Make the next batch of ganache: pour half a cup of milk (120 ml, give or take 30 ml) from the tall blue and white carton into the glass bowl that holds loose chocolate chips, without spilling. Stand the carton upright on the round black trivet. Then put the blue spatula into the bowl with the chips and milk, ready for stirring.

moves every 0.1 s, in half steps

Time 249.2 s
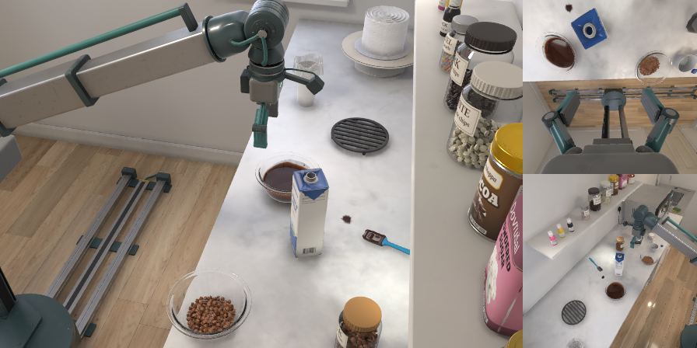C540 R500649463500600500479500402096e477601467

hold
R500502500500500498500
R500508500501498496500
R498518500500496490500
R498530500500496482500
R499544502500494473500
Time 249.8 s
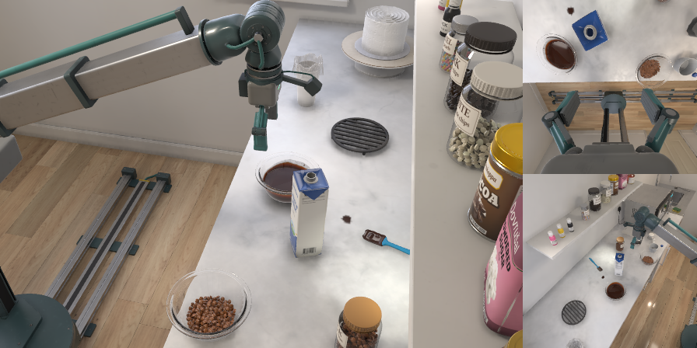C540 R500651463504600500480501402096e475604467

R499556502500492467500
R499566502499490461500
R497572503499488455500
R497576503499488453500
R495576503498488451500
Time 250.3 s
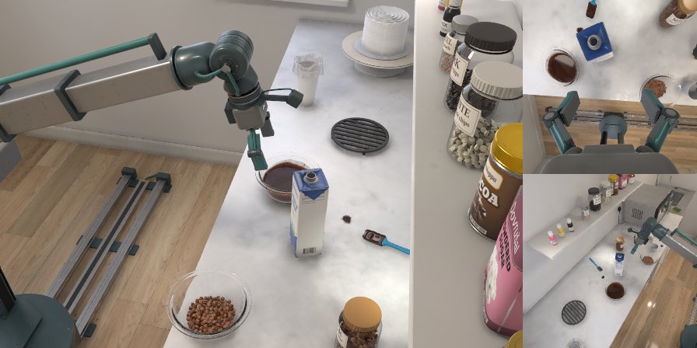C540 R500664463530595501488505401096e459618467

R497578503498488451500
R497578503498488451500
R499576502498486451500
R499576502499486453500
R501576504499486453500
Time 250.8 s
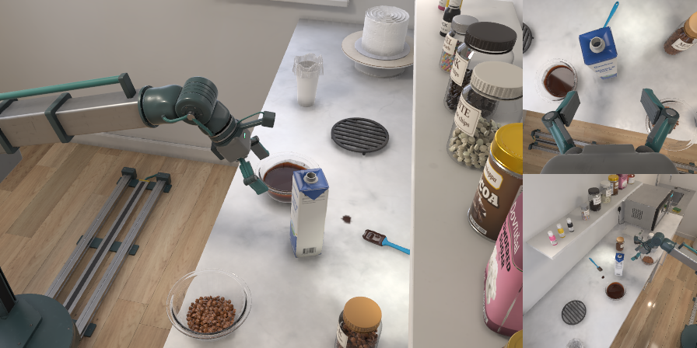C540 R499679464559580504498506400096e442640467

R501576504498488451500
R503576505500488451500
R507576504500488451500
R510574506499488453500
R512572505499488455500
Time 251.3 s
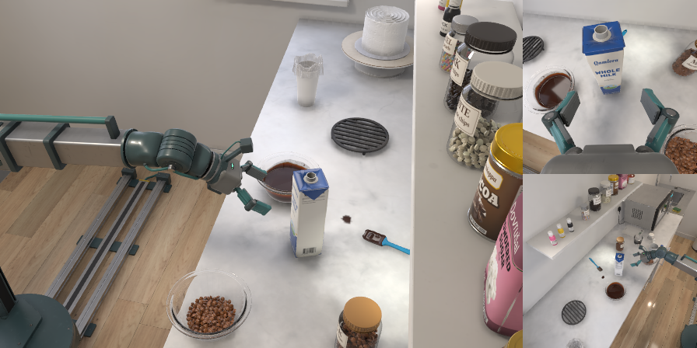C540 R500694465582557510509504401096e430665466

R511564503498490459500
R509556502500492465500
R506542500500494473500
R504532501499496480500
hold
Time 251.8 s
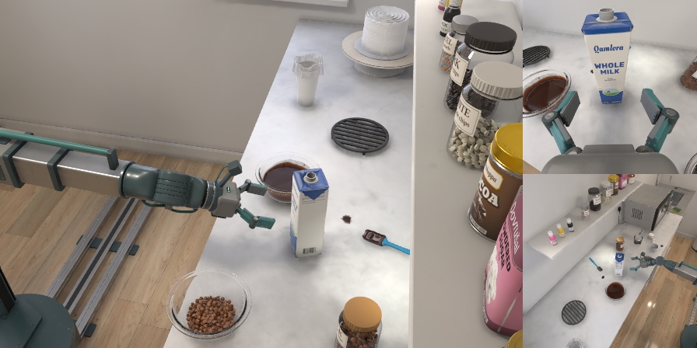C540 R502705466592537515516501401096e426684464

R502510500
hold
R500502500
hold
hold
R509502502
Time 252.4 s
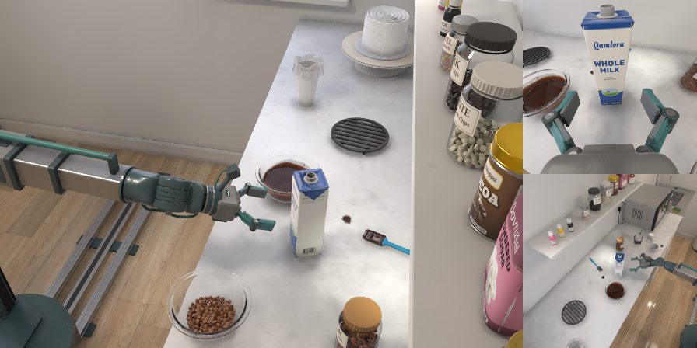C540 R503706466593534515516500401096e426686464

R519502503
R536504505
R551506508
R571510511
R581510513
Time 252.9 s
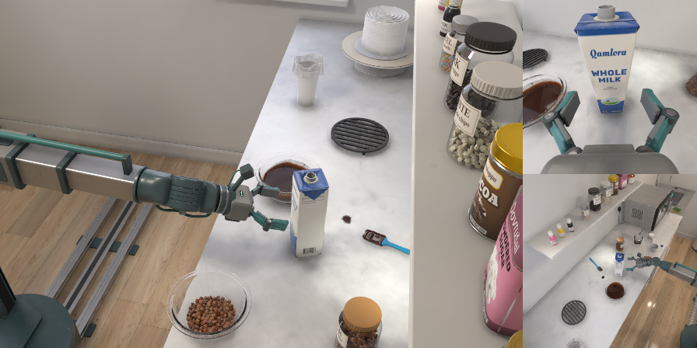C540 R511707467593535515516500401096e433687465

R583510512500498500500
R577508512
R560506508
R543506506
R524504504
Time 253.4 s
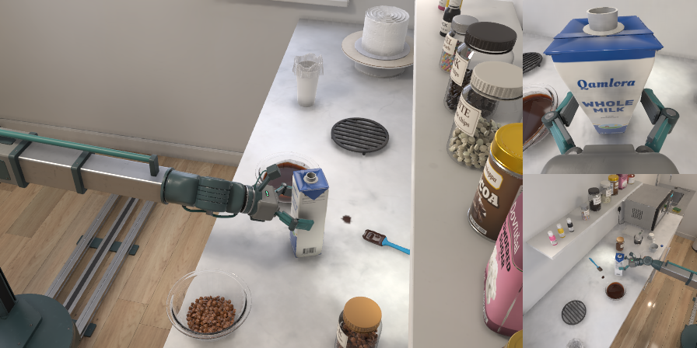C540 R524709469593535516517500401096e447688465

hold
hold
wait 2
R500500500500500500463
hold
hold
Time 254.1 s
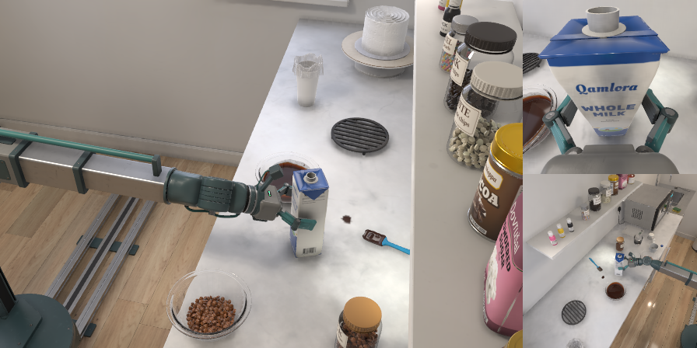C540 R525709469593535516517500401091e448688466

hold
hold
hold
hold
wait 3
R498490499
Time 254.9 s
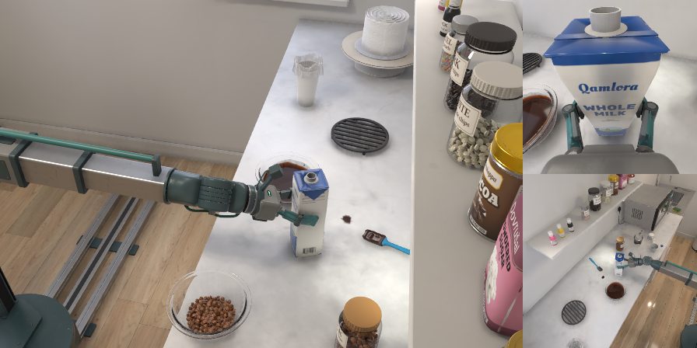C540 R525709469593534516517500401066e448688466

R493480496
R479464491504502499500
R461452483510504498500
R431458472520510497500
R408472461529516499500
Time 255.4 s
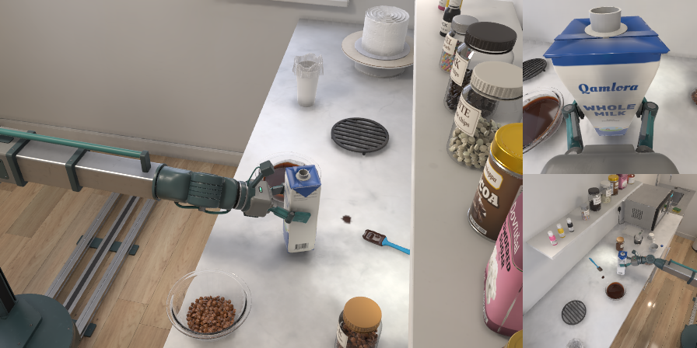C540 R519703466593534515514506401066e443684464

R389488451537520499500
R378496448543522500500
R375502447545522499500
R375504447545522499500
R378504448543522500500
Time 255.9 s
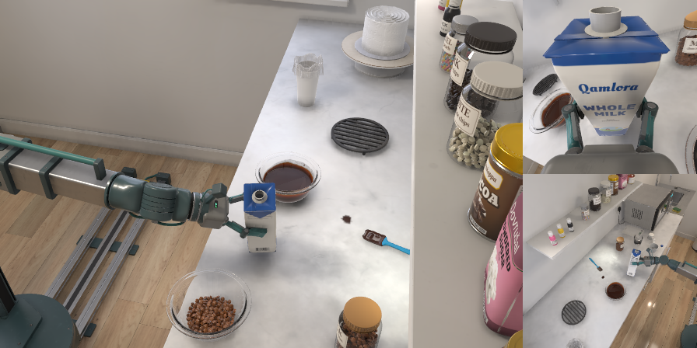C540 R495703456595530511500534406066e419685458

R383506451543520500500
R396506456537518501500
R413504464533516500500
R435502473525512500500
R454500483518508500500
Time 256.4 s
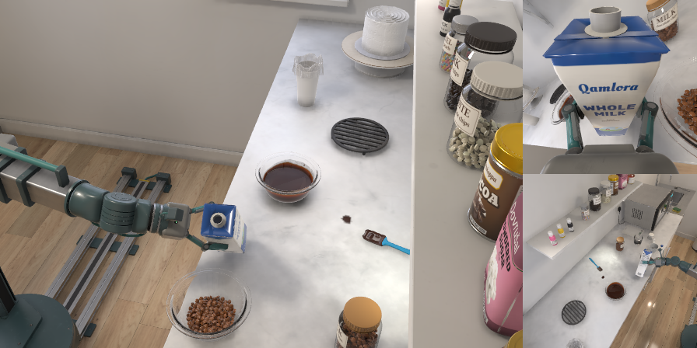C540 R477705448596528507490555417066e400687455

hold
R486496495
hold
hold
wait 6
R498498500512500497500
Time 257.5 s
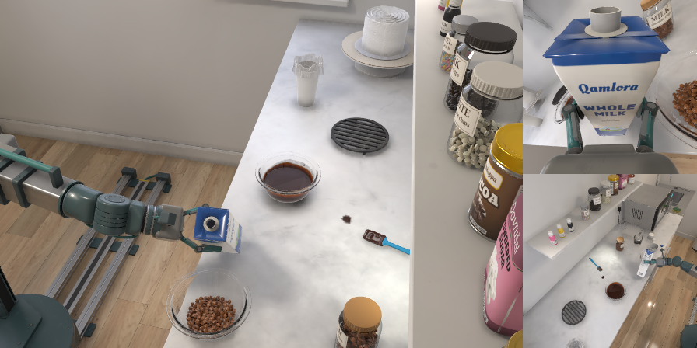C540 R474705447596528506489557418066e397687454

R498500500522500497500
R498506500534500496500
R498510500542500494500
R498514500548502492500
R498514500551500491500
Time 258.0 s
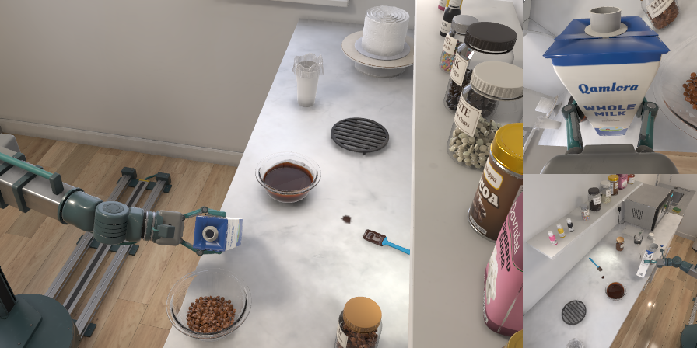C540 R474706448597523512491573432066e397691451

R498514500554500493500
R500510500554500493500
R500506502554500493500
R500498502552500493500
R498496500549500492500
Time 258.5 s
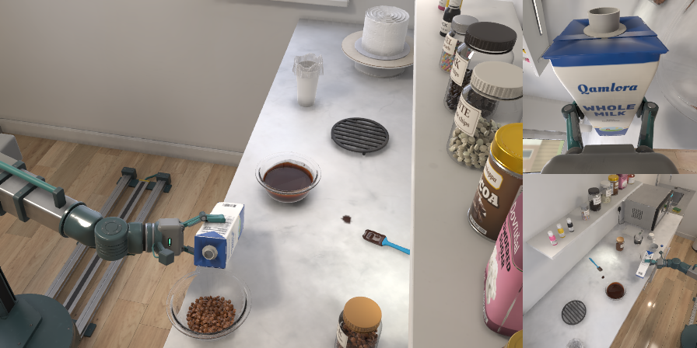C540 R475709448598513518495592462066e397698448

R498496500544500493500
R498500500540500494500
R498506500534500496500
R498508500528500495500
R500508500522500497500
